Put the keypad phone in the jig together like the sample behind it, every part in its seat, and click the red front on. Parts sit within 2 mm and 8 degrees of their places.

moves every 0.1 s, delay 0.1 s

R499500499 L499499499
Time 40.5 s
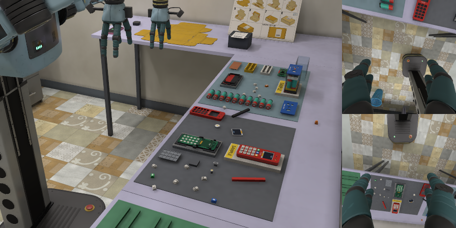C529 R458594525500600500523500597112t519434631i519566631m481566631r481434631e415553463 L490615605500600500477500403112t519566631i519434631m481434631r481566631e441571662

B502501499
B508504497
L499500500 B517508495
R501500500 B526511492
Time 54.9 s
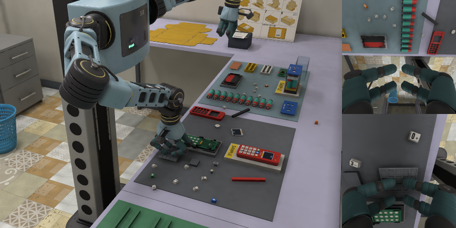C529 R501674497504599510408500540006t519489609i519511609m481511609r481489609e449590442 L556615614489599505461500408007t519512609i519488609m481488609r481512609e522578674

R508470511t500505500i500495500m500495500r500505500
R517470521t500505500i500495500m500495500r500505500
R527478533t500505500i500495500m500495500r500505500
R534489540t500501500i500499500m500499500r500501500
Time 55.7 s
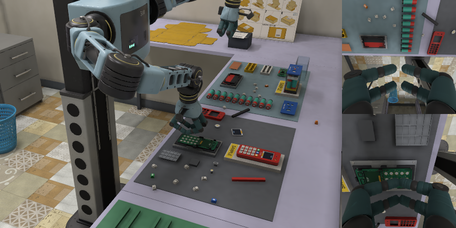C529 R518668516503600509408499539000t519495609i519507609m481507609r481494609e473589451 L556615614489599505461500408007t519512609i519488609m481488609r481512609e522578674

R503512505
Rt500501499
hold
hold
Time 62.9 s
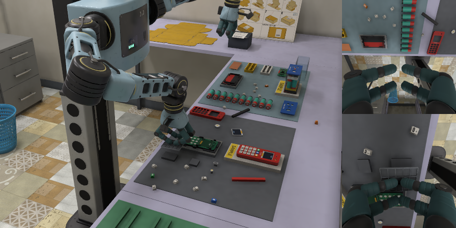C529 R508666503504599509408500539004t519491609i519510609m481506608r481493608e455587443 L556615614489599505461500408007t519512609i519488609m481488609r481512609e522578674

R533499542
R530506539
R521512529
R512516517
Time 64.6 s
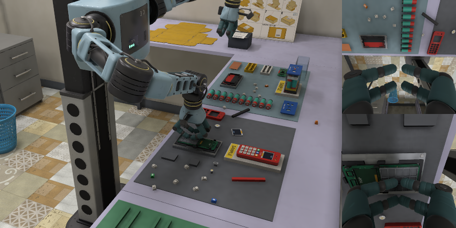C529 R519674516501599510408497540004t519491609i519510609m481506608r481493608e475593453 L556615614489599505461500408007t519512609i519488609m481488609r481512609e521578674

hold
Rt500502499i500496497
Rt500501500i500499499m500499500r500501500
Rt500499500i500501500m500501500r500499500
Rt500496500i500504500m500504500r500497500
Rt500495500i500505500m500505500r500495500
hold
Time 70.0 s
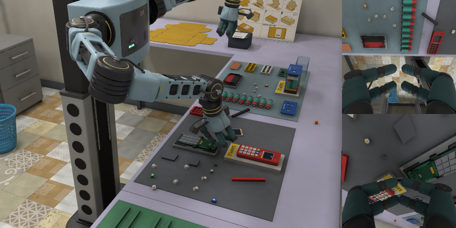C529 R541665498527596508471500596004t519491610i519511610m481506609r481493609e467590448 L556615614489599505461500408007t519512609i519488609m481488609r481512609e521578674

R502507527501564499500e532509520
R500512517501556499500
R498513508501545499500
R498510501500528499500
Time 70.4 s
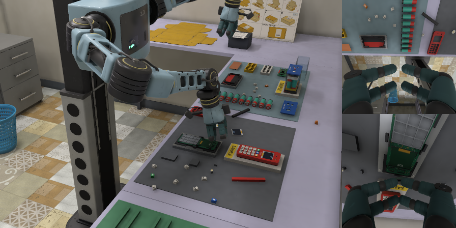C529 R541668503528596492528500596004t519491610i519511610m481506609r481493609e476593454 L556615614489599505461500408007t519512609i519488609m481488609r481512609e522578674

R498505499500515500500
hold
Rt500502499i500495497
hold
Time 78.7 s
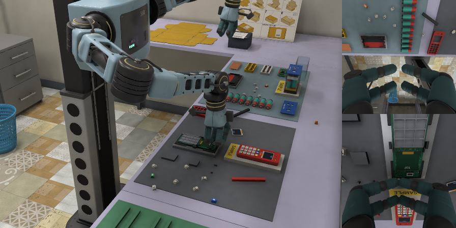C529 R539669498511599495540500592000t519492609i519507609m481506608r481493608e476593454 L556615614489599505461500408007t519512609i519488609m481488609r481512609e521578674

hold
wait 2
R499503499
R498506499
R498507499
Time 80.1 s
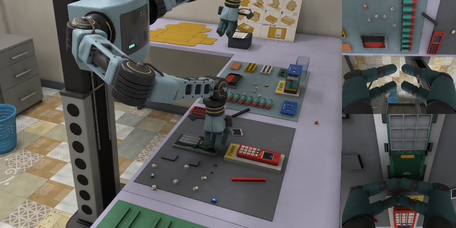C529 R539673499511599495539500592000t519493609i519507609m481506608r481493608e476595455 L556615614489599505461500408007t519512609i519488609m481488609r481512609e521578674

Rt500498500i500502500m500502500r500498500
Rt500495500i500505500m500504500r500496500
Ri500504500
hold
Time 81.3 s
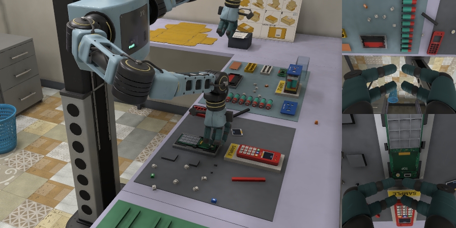C529 R540667500510599494550500587010t519487610i519513609m481511609r481489609e478593455 L556615614489599505461500408007t519512609i519488609m481488609r481512609e521578674

R513491519500559500500i500499500
R513495522500564500500m500501500
R512497524500566500500
R511499526500567499500
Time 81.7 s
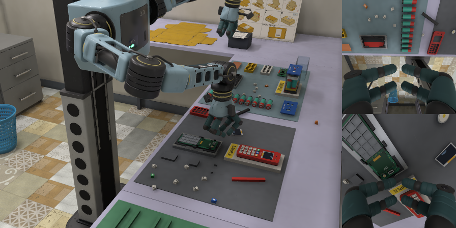C529 R544664506504599489593500537008t519488609i519512609m481512609r481488609e486594464 L556615614489599505461500408007t519512609i519488609m481488609r481512609e521578674

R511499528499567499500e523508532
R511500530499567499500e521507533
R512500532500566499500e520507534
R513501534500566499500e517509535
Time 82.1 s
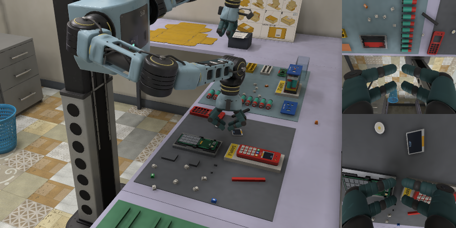C529 R549664517494599489588500452008t519488609i519512609m481512609r481488609e494597475 L556615614489599505461500408007t519512609i519488609m481488609r481512609e521578674

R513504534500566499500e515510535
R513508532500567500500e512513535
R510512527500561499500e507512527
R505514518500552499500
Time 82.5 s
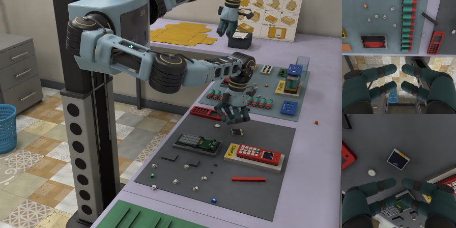C529 R553666528487599496529500404008t519488609i519512609m481512609r481488609e498601486 L556615614489599505461500408007t519512609i519488609m481488609r481512609e521578674

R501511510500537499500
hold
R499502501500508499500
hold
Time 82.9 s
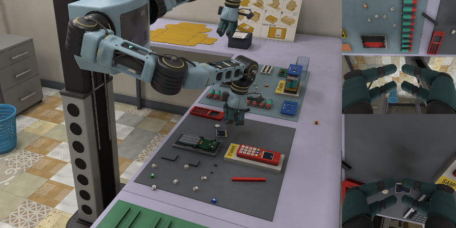C529 R554669531487599500498500400008t519488609i519512609m481512609r481488609e498603488 L556615614489599505461500408007t519512609i519488609m481488609r481512609e521578674

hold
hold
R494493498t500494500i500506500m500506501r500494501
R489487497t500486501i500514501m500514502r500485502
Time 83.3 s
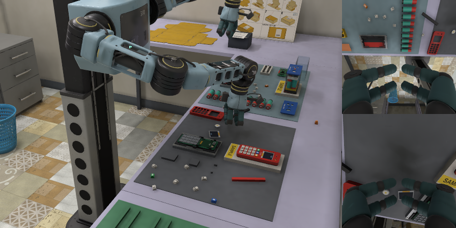C529 R554669531488599500497500400008t519488609i519512609m481512609r481488609e498603488 L556615614489599505461500408007t519512609i519488609m481488609r481512609e521578674

R476485494500500502500r500486502
R464489492500500505500t500491501i500510501m500510501
R454494489501499509500
R452499489501498512500e487504477
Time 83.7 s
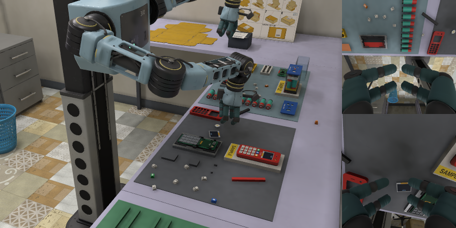C529 R546665529485599500497500400035t519474611i519525610m481525611r481475611e494603479 L556615614489599505461500408007t519512609i519488609m481488609r481512609e521578674

R460505491501498513500
R473510494500498511500
R485509497
R493505498500499504500
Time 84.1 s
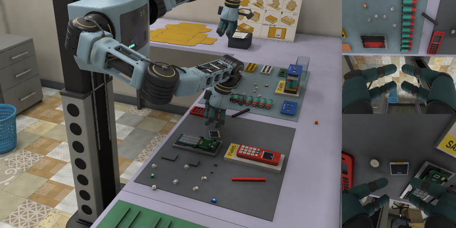C529 R534667527473596500499500400036t519474611i519526610m481526611r481474611e492605476 L556615614489599505461500408007t519512609i519488609m481488609r481512609e521578674

R497502499
hold
hold
hold
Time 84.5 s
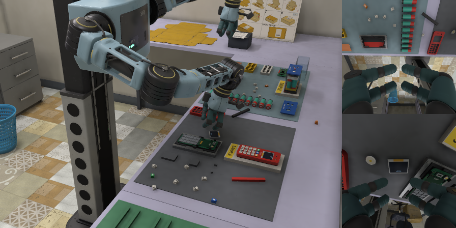C529 R533668526471596500500500400036t519474611i519526610m481526611r481474611e492605476 L556615614489599505461500408007t519512609i519488609m481488609r481512609e521578674

R502511500
R505522500
R505526500
R502520500
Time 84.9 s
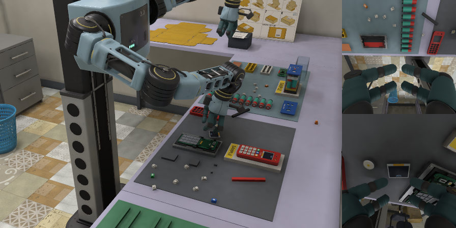C529 R534674526470595500500500400036t519474611i519526610m481526611r481474611e492608478 L556615614489599505461500408007t519512609i519488609m481488609r481512609e521578674

R500511500
R499505499
hold
hold
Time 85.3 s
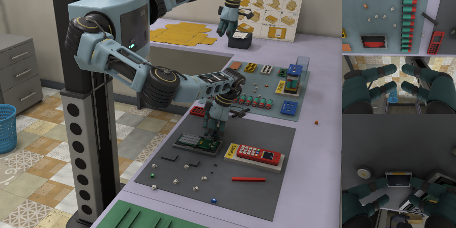C529 R535676526471596500500500400036t519474611i519526610m481526611r481474611e492609479 L556615614489599505461500408007t519512609i519488609m481488609r481512609e521578674

hold
Ri500496499m500496499r500503499
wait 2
Ri500501500m500497499r500503499
Ri500499499m500499499r500502499
Rt500502499i500496498m500497498r500504498
Rr500503498
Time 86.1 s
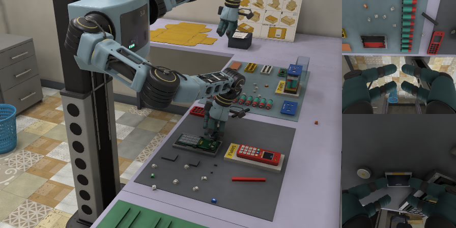C529 R535676526471596500500500400034t519474611i519524609m481522609r481477609e492609479 L556615614489599505461500408007t519512609i519488609m481488609r481512609e521578674

hold
Rt500502499i500497499m500498499r500502499
R498500500m500498500
Rr500501500
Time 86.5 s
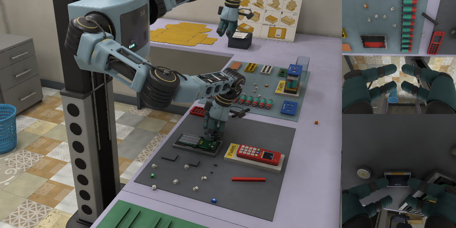C529 R535676526471596500500500400031t519475610i519522609m481519608r481480608e492609479 L556615614489599505461500408007t519512609i519488609m481488609r481512609e521578674

hold
hold
hold
R499490499
R499481498500498500500
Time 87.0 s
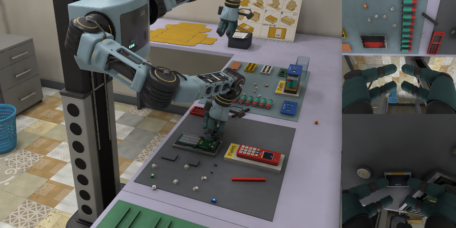C529 R534675526471596500500500400031t519475610i519522609m481518608r481481608e492609479 L556615614489599505461500408007t519512609i519488609m481488609r481512609e521578674

R498476496500489500500
R497477492500476500500
R496480486500459500500e505482496
R496482480500446500500e503480493
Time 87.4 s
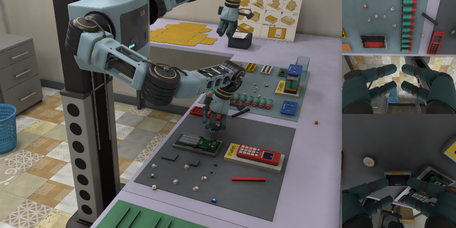C529 R534668523472596491531500405031t519475610i519522609m481518608r481481608e493605477 L556615614489599505461500408007t519512609i519488609m481488609r481512609e521578674

R496486475500438500500e500478488
R496490473500435500500
R496494473499434500500
R497496474499434500500
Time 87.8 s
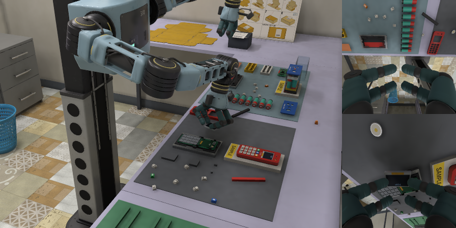C529 R533665515484596476583500444031t519475610i519522609m481518608r481481608e492598472 L556615614489599505461500408007t519512609i519488609m481488609r481512609e521578674

R498498475499434500500i500495498m500499500r500501500
R498500476500434501500t500502499r500502500e483483474
R498502479500435501500m500498500e480483473
R498504481499435501500t500503499e477483472
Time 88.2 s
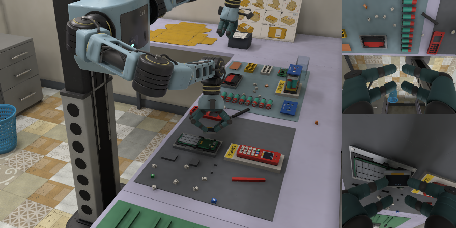C529 R534664507505596472598500517031t519474610i519522609m481517608r481482608e486593463 L556615614489599505461500408007t519512609i519488609m481488609r481512609e521578674

R498507486499435500500
R499510491500436500500
R500511497500444500500
R501509500500455500500
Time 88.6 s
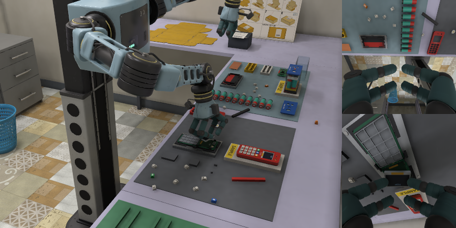C529 R534668504523596482561500579031t519475610i519522609m481516608r481483607e478590455 L556615614489599505461500408007t519512609i519488609m481488609r481512609e521578674

R501506502500472500500
hold
hold
Rt500502499m500501500r500499500
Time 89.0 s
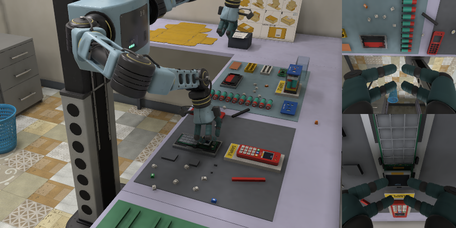C529 R535669504527596488540500592031t519475610i519522609m481516608r481483607e476590454 L556615614489599505461500408007t519512609i519488609m481488609r481512609e521578674

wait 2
R499501500500499500500
R499502501
R499504501
R499504501
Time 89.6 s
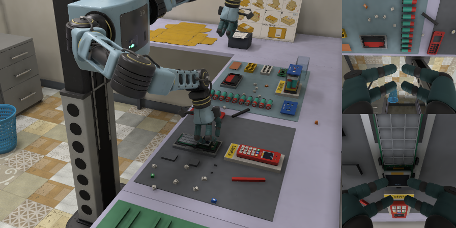C529 R535670505527596488539500592031t519474610i519521609m481517608r481482608e477590454 L556615614489599505461500408007t519512609i519488609m481488609r481512609e521578674

R499505500
R499505500
R499504500
R499504500
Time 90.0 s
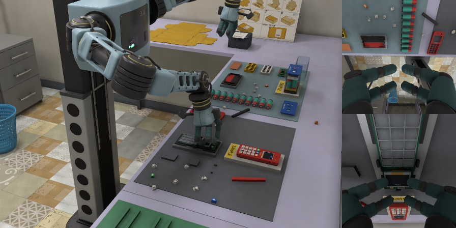C529 R535672505527596488539500592031t519474610i519521609m481517608r481482608e477591454 L556615614489599505461500408007t519512609i519488609m481488609r481512609e521578674

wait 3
Ri500497499
Rt500501500i500499500
Rt500499501i500501500m500501500r500499500
Rt500498502i500503500m500504500r500497500
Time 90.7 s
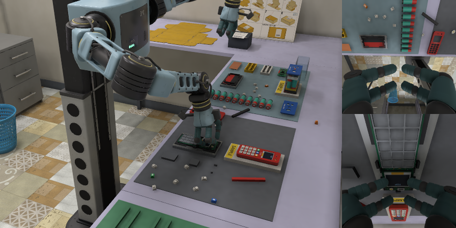C529 R535672505527596488539500592031t519475610i519522609m481518608r481482608e477591454 L556615614489599505461500408007t519512609i519488609m481488609r481512609e521578674

Rt500497503i500504501m500505500r500495500
hold
hold
R499501499t500497502
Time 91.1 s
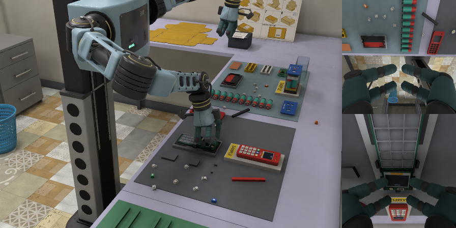C529 R535672505526596488539500592036t519474611i519525610m481522608r481477608e477591455 L556615614489599505461500408007t519512609i519488609m481488609r481512609e521578674

R499500499t500497502
R499492498e499492498
R497483495t500497502
R490476483501504501500t500499501i500501501m500502501r500499502
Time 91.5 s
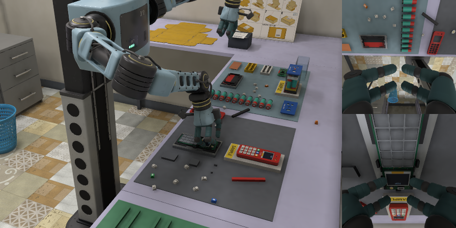C529 R534669504527596488539500592038t519471613i519526610m481522608r481477608e477589454 L556615614489599505461500408007t519512609i519488609m481488609r481512609e522578674

R482476469502509503500t500502498m500504502r500497502
R473483452503516505500r500497502
R468492442504520507500m500503502r500498502
R466500438505523508500t500501499
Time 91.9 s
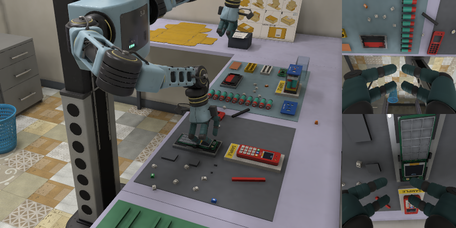C529 R527664491521597488552499585037t519473611i519526611m481526610r481474610e464586446 L556615614489599504461500408007t519512609i519488609m481488609r481512609e521578674

R468505442506524508500r500499501
R474510455505521507500e467501490
R482513470504517505500e481501495
R490511484502511503500
